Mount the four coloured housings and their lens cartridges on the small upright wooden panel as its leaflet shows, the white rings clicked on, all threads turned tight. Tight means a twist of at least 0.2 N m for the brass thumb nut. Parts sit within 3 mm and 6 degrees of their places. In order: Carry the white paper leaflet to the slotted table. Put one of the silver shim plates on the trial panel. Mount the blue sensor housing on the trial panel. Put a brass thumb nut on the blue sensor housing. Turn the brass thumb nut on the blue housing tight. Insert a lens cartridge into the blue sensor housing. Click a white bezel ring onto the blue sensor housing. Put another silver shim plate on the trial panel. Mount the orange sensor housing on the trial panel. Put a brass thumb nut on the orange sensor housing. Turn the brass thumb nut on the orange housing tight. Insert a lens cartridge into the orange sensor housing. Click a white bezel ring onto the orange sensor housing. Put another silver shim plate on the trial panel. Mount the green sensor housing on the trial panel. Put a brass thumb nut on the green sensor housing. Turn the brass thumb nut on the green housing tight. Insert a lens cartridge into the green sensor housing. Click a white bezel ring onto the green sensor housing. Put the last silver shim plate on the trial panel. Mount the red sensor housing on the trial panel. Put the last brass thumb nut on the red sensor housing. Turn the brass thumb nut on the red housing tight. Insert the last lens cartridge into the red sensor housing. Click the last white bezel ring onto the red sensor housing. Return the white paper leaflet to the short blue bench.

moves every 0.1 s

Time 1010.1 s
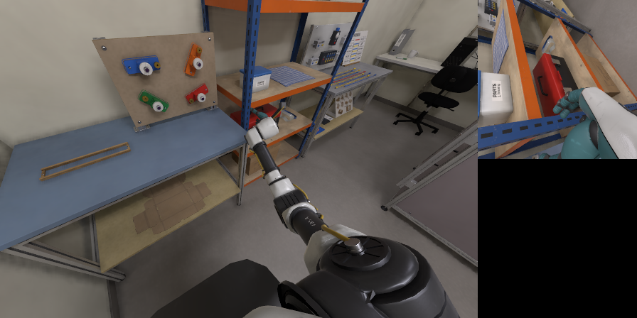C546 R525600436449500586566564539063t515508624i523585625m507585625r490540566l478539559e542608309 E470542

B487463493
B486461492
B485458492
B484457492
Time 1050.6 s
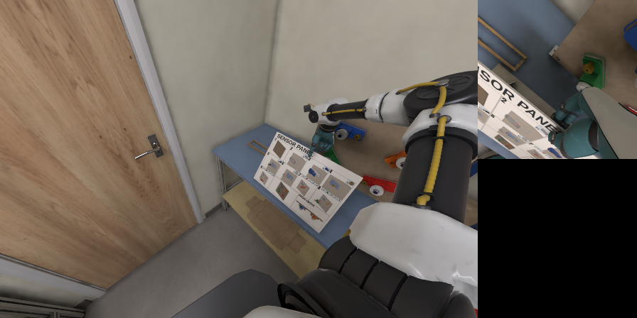C542 R580613391462586466562551560000t514540623i523553625m506552625r490543556l478542551e586524316 E470542

hold
hold
hold
R499499498t500526488i498491496m499486492
Rt500509497i500497499m500495498
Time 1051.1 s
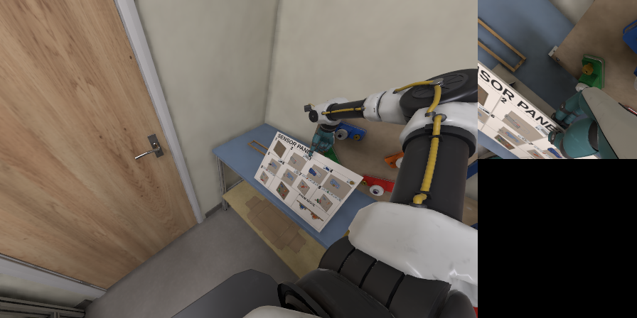C542 R580613391463586466562550560000t514540624i523553625m506552625r490543556l478542551e585524317 E470542

Rt500499500i500501500m500501500
R499498498t500497500i500503500m499503500
Rt499496500i500505500m500505500
Rt500484499i500516500m500516499r500498503l501498503
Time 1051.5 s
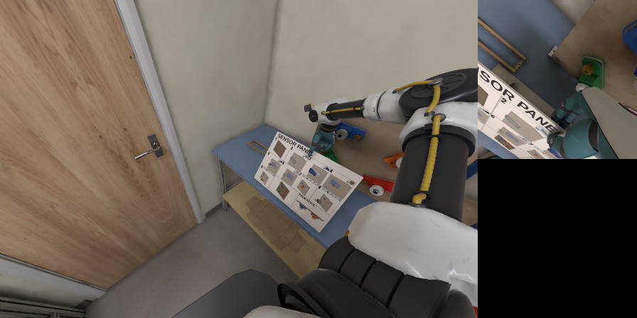C542 R580613391462586466562551560006t514536624i523558625m506556625r490543556l478542551e585524317 E470542

R500497498t500480500i500519501m500520500r500497504l500499503
R501496498t501485500r500499505l500499504
R502493499m500508501r500499503l500499502
R502489500i501502500l501498504
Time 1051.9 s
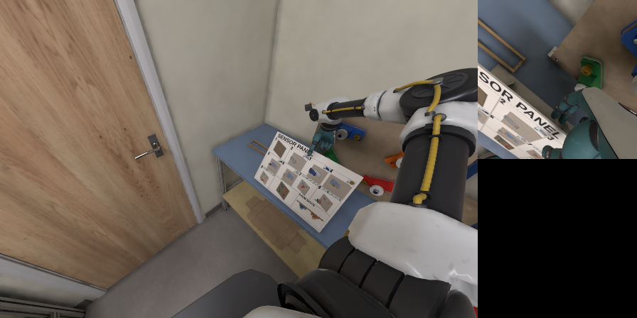C542 R581612392462586466562551560041t515518624i523575626m506575625r490541561l478540555e585524317 E470542

R502482500r500500502
R500475499r500500502l501499503
R497467496r500500502
R495464494r500500502l500500502
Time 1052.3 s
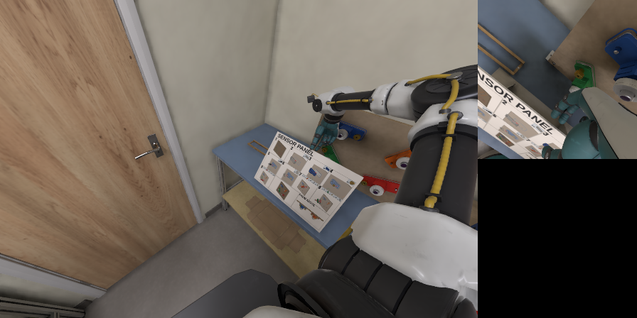C542 R581602392463586466562550560042t515518624i524575626m506575625r490540564l479539559e586522314 E470542

R496474494r500500502
Rr500500502
R499497497
hold
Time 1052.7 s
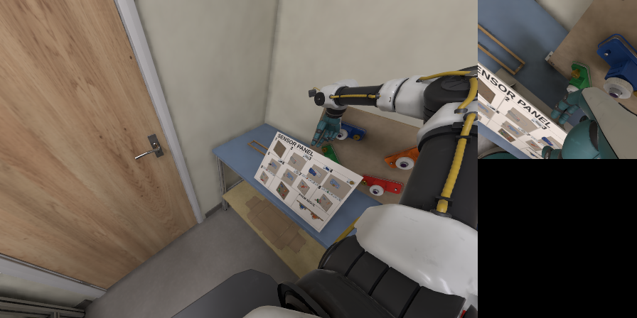C542 R581598391463586466562550560042t515518624i524575626m506575625r490540566l478539560e588521312 E470542

hold
R495487496t500488501i500512500m500512500
R490476494t500476501i500524500m500524500
R482469491t501475500i499525500m500528500
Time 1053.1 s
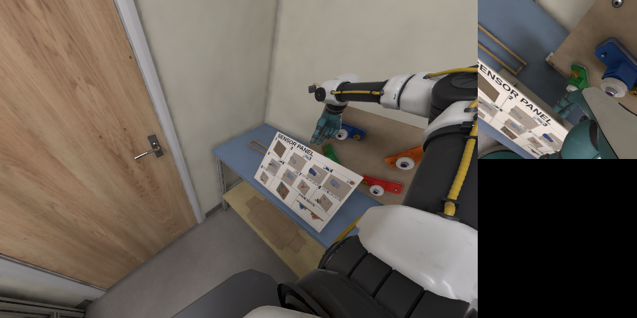C542 R578592390462586466562550560078t515500626i524593626m506593626r490540566l478539560e589519311 E470542

R476469489t500482498i499516499
R469471487i500508498
R465473486
R460474484m500501500
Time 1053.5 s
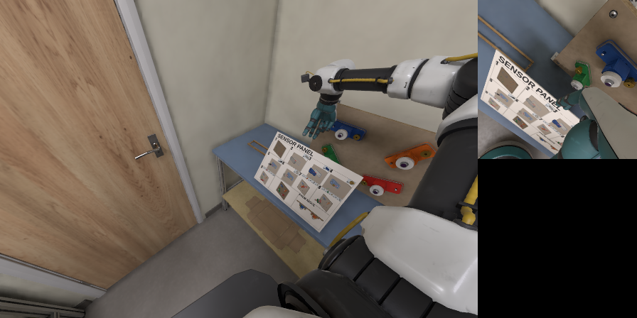C542 R566582386463587467562550560096t515488623i524602626m506606626r490540566l478539560e589514308 E470542

R457474483
R454475482
R454478482
R468485487
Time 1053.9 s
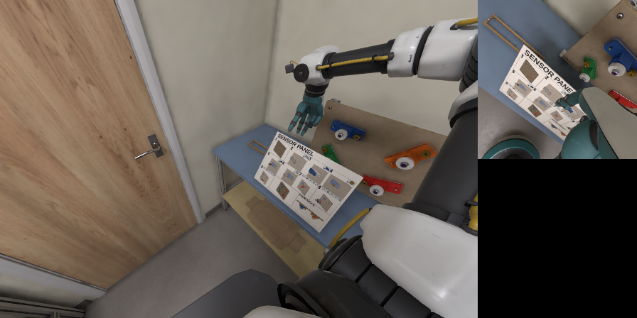C542 R549573379463587466562550560096t515488623i524601626m506606626r490540566l478539560e582502305 E470542

hold
hold
hold
hold
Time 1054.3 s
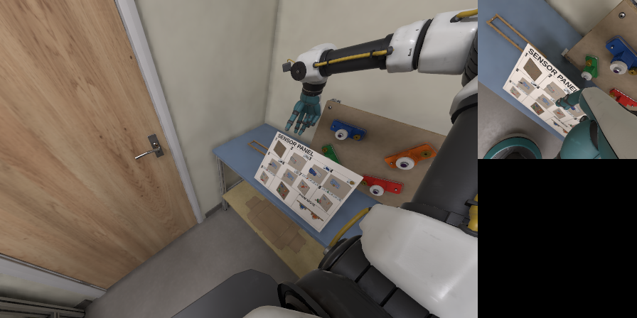C542 R548573379462586466562551560096t515488623i524601626m506606626r490540566l478539560e580499305 E470542

hold
hold
hold
hold
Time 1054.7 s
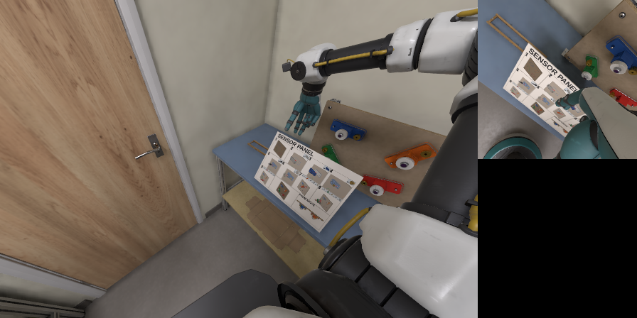C542 R548573379463586466562550560096t515488623i524601626m506606626r490540566l478539560e580499305 E470542

R499499500
hold
hold
R499498499
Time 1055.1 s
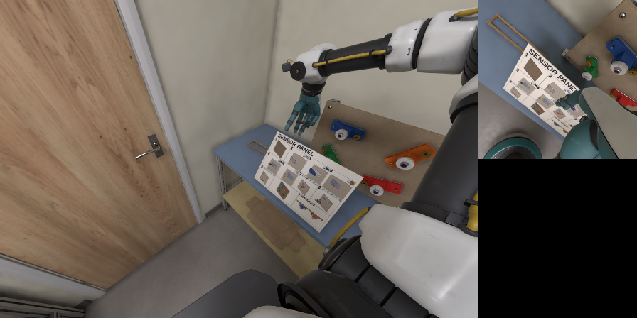C542 R548573379462586466562551560096t515488623i524601626m506606626r490540566l478539560e580499305 E470542

R499498499
hold
hold
hold
